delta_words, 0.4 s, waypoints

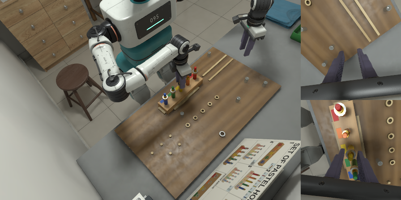R 36 843 612, 0 100 0, 36 0 -93, 34. L 362 796 746, 0 100 0, -21 0 98, 36. Base. Camera 970, -11 84 53, 99 14 0

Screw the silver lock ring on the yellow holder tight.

R right 0 tipaway 0 close 16 L right 0 B500500500
